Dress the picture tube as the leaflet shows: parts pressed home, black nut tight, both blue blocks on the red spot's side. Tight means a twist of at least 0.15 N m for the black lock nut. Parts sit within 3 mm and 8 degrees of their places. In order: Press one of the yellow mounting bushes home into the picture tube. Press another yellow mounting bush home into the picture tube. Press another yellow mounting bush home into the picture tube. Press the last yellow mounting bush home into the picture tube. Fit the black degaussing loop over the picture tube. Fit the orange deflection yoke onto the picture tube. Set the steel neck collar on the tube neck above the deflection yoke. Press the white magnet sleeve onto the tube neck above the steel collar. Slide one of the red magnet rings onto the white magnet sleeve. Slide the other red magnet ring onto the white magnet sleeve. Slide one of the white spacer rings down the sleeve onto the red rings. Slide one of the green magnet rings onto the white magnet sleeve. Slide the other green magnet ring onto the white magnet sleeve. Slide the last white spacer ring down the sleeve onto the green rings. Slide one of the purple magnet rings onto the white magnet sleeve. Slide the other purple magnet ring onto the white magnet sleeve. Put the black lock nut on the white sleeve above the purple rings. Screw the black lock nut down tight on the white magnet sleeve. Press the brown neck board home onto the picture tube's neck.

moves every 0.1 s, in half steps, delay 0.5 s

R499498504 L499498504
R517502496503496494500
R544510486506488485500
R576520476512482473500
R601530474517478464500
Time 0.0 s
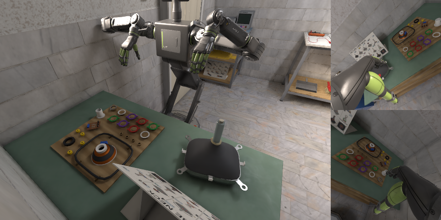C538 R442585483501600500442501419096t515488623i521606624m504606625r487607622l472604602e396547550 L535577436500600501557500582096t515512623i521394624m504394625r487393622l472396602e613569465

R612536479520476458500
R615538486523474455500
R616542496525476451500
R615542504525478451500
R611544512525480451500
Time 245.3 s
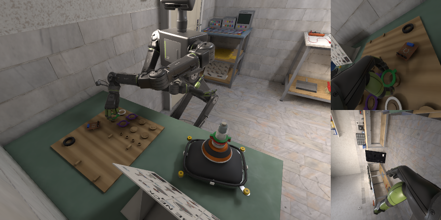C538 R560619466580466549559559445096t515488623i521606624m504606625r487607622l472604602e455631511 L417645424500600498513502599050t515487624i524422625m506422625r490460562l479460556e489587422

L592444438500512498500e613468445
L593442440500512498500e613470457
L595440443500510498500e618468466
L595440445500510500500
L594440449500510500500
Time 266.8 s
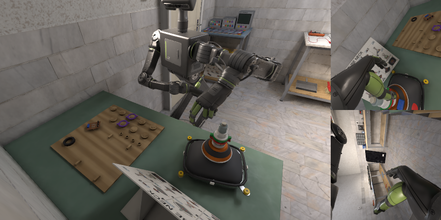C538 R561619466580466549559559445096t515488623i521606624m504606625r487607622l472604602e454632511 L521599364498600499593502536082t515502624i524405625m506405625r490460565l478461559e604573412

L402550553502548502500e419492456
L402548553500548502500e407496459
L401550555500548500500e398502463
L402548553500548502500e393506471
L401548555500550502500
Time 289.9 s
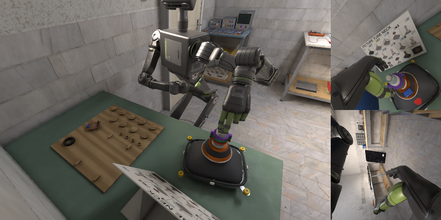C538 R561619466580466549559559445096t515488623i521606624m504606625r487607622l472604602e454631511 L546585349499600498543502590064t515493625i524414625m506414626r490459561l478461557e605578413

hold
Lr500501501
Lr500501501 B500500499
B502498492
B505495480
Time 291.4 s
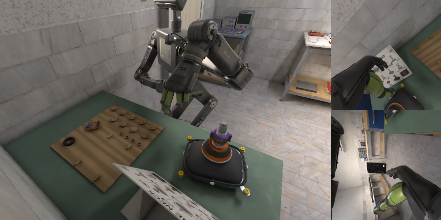C538 R531619461591466524541559431096t515488623i521606624m504606625r487607622l472604602e443631532 L484574352500600500567500575063t515492625i524414625m506414626r490460566l479461559e559573395

B509492464
B505495478
hold
hold
hold
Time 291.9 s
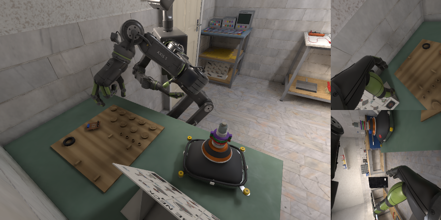C538 R508619463594466503525559423096t515488623i521606624m504606625r487607622l472604602e437631553 L437574368501600500582499558063t515492625i524414625m506414626r490460566l479461559e518573393

hold
hold
hold
hold
hold
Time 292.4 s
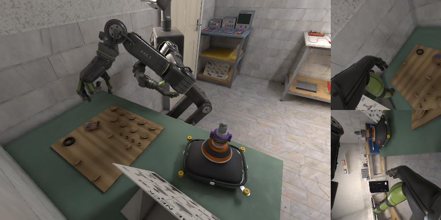C538 R506619463594466501523560423096t515488623i521606624m504606625r487607622l472604602e437631556 L434574369500600500583500556063t515492625i524414625m506414626r490460566l479461559e511573393

L498500502t500502500i499498500m500498500
L479516505t500508500i499492500m500492500
L456536508500502500500
L436558511500504500500i500495500
L423572513500506500500
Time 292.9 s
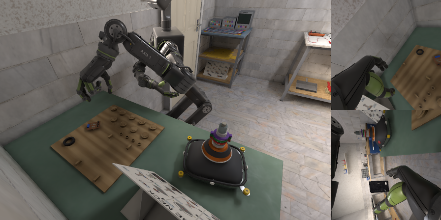C538 R506619464594466501523559423096t515488623i521606624m504606625r487607622l472604602e437631556 L433574370500600500583500556063t515492625i524414625m506414626r490460566l479461559e511573393

L417580517500508500500
L417582517500508502500
L417582517500508502500
L419582517500508502500
L419582519500510502500
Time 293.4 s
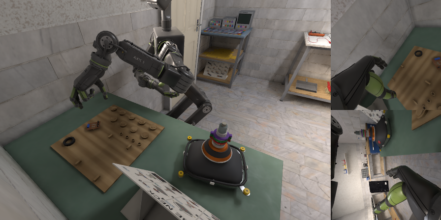C538 R506619464594466501523559423096t515488623i521606624m504606625r487607622l472604602e437631556 L420586371501600500584499553079t515500625i523406626m506407626r490460566l479461559e508571393

L419584519500510502500
L418584521500510502500e428494508
L420584521500510502500
L420580521500512502500
L422582523500514500500
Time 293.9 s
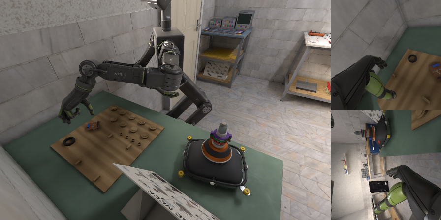C538 R506619463594466501523559423096t515488623i521606624m504606625r487607622l472604602e437631556 L398610376501600500589499546079t515500625i523406626m506406626r490460566l479461560e495568393

L424580526500514502500
L428576526500512502500
L443560520500510502500
L462542515498508502500
L482520510
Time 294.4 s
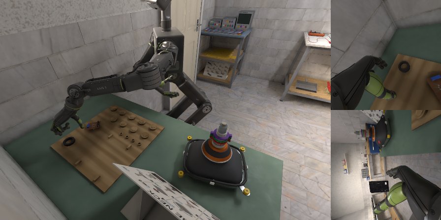C538 R505619463594466501523559423096t515488623i521606624m504606625r487607622l472604602e437632556 L374636382501600501594499535079t515500625i523406626m506406626r490460566l479461560e473570397

hold
hold
hold
hold
hold
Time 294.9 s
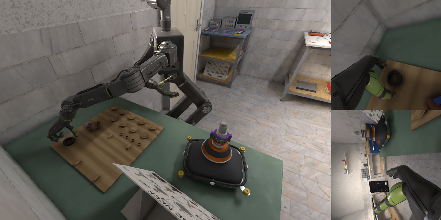C538 R505619463594466501523559423096t515488623i521606624m504606625r487607622l472604602e437631556 L362649385501600500596499528079t515500625i523406626m506406626r490460566l479461560e457578404

L501508504t500496500i500504500m500505500
L501518506
L501522506i500504500m500505500e489504507
L501522504t500497500i500503500e489504507
L502520502t500497500i500502500m500502500l500500499e493514505
L504522503m501500500l500501500
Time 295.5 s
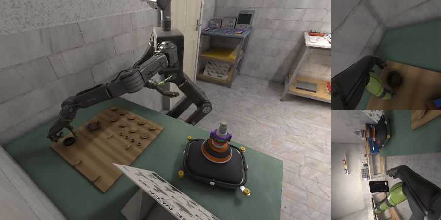C538 R505619463594466501523559423096t515488623i521606624m504606625r487607622l472604602e437631556 L362650386500600500596500528077t515500625i523407626m506407626r490460566l479461560e457578404

L502510502t500498500i500501500m500502500l500500499
Lt500501500i500499500m500499500l500500501
Lt500500499i501500500
hold
Lt500496500i500504500m500505500
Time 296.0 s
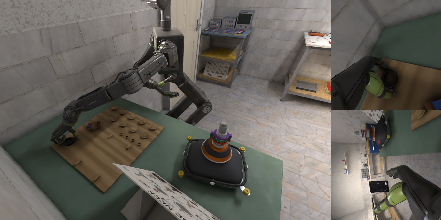C538 R505619463594466501523559423096t515488623i521606624m504606625r487607622l472604602e437631556 L362657386500600500596500528067t515494625i523412626m506413625r490460566l479461559e456581406

L504502503t500494500i500504500
Lt500494500i500505500
Lt500495500i500505500m500505500
Lt500495500i500505500m500505500
Lt500495500i500505500m500505500
L504502503i500505500m500505500
Lt500501500i499500500m500505500
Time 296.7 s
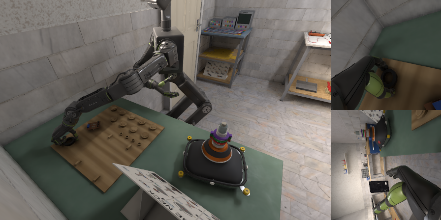C538 R505619464594466501523559423096t515488623i521606624m504606625r487607622l472604602e437631556 L362657386500600500596501528059t515490624i524416626m506416625r490460566l479461560e455581406

Lt500497500i499501500m500501500l500500499
L504498503t501492500i499503500m500502500r500500498l500500498
L508476503t501488499i500505499m500503499r500500497l501500497
L514448500500498500500r500500497
L538424491500492500500t500489499i500506499m500505499r500500497l501499497
L565414485500486500500r500500497
L577412483500482500500r500500497l500500498
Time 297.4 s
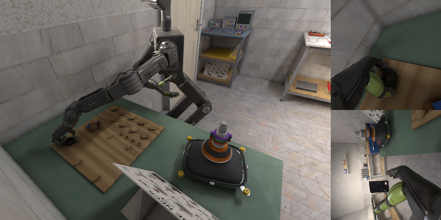C538 R505619464594466501523559423096t515488623i521606624m504606625r487607622l472604602e437631556 L362657386500600500596500528053t515489624i524420626m506421625r490460566l478461559e455581406

L579412483500480500500t501490499r500500497l500500498
L581412485500478500500
L581414485502476498500r500499497l500499498
L583416487502474498500
L584414490500472498500
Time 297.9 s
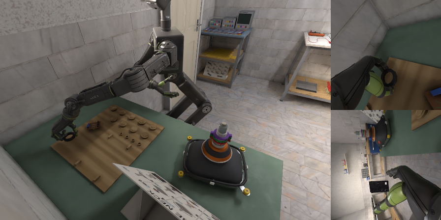C538 R506619463594466501523559423096t515488623i521606624m504606625r487607622l472604602e437631556 L374638383500600500593500537051t514486624i524420625m506421625r490460561l479460555e471571397

L586414490500472498500r499499499l500499499
L586418492500474500500
L584420492500478500500
L578426493500480498500r500498499l500500499
L563440495500486498500
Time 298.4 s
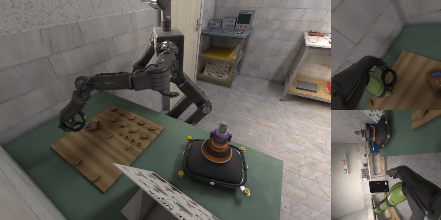C538 R505619463594466501523559423096t515488623i521606624m504606625r487607622l472604602e437631556 L396616378500600500582500558051t515486624i524420625m506421625r491459557l479459552e493569393

L545456496500492498500
L522476499500496498500
L506492501
hold
hold
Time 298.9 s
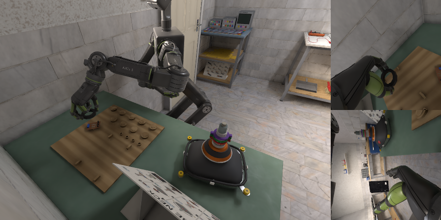C538 R506619463594466501523559423096t515488623i521606624m504606625r487607622l472604602e437631556 L415597376499600500569501572051t515486624i524420625m506421625r490457556l478458551e507571393

L502496502
R500488502e501490496 L502486502e498494500
R500472502e501474496 L500472502e498478500
R502456502e501460496 L499456504e498462500
R501448504e499454496 L499448504e498456500
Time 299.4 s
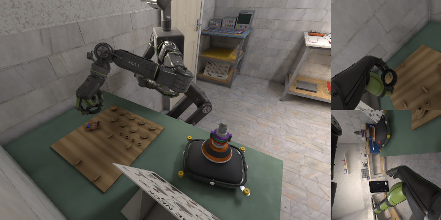C538 R505619463594466501523559423096t515488623i521606624m504606625r487607622l472604602e437631556 L420593375500600500567500574051t515486624i524420625m506421625r490457556l478459551e508572393

R499448504e497454495 L499446504e498456500
R500456502e501458496 L500454502e500460500
R500460502e503460496 L502460502e502460500
R502468502e504462499 L502466502e504462501
R502482502e506474499 L502482502e504474501
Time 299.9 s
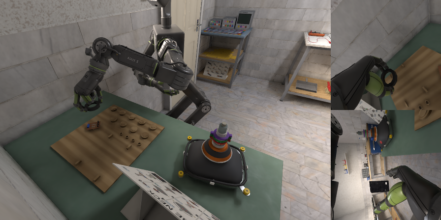C538 R506612463594466501523559423096t515488623i521606624m504606625r487607622l472604602e436624556 L420586375500600500567500574051t515486624i524420625m506421625r490457556l478459551e508565393

hold
hold
hold
hold
hold
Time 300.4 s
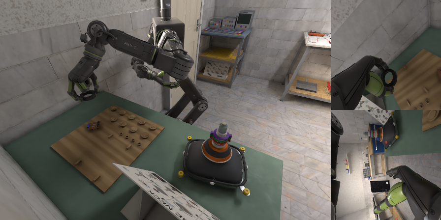C538 R505601464594466501523559423096t515488623i521606624m504606625r487607622l472604602e437614556 L419575375500600500567500574051t515486624i524420625m506421625r490457556l478459551e508554393

B499501505
B497505518
B494509534
B491513549
B489515559
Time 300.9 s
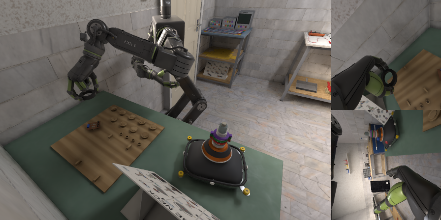C538 R505601464594466501523559423096t515488623i521606624m504606625r487607622l472604602e437614556 L420576375500600500567500574051t515486624i524420625m506421625r490457556l478459551e508554393

B488517566
B487517568
L497494508 B488517566
B489516561
B491513551
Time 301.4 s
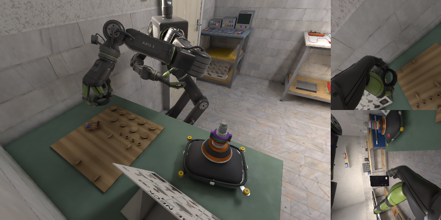C538 R522601459592466517535560428096t515488623i521606624m504606625r487607622l472604602e438614542 L452576358500600500554500584051t515486624i524420625m506421625r490457556l478459551e532555391

B493509538
B496506523
hold
hold
hold
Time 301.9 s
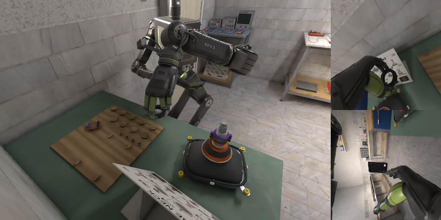C538 R543601459587466536550560437096t515488623i521606624m504606625r487607622l472604602e444614520 L496576345499600500535500594051t515486624i524420625m506421625r490457556l478459551e571554394

hold
hold
hold
hold
hold
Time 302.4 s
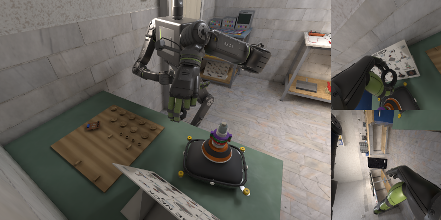C538 R546601460585466539552559439096t515488623i521606624m504606625r487607622l472604602e445614516 L503575344500600500531500595051t515486624i524420625m506421625r490457556l478459551e577554396

hold
L523502507500492500500
L549508511500484500500
L575514513500474500500
L593518513500468500500
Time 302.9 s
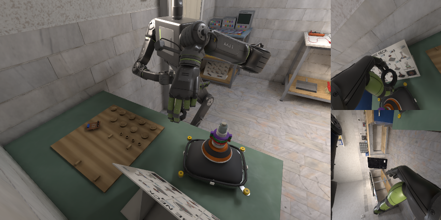C538 R546601459585466540552559439096t515488623i521606624m504606625r487607622l472604602e446614516 L504576343500600500531500595051t515486624i524420625m506421625r490457556l478459551e577554396

L601520514500462500500
L601520514500460500500e544538545
L597522516500462500500e536538543
L587528516500466498500e536532545
L563528515500474498500e527520536
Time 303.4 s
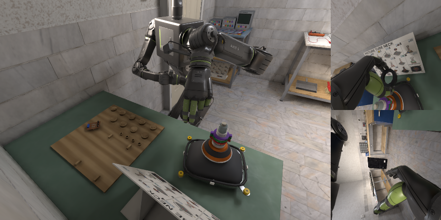C538 R546601459585466540552559439096t515488623i521606624m504606625r487607622l472604602e446614516 L522580345499600500510500600051t515486624i524420625m506421625r490457556l478459551e586560402

L539524512500482498500e517516525
L517512506t502490499i499506500m500505499
L504502503
hold
hold
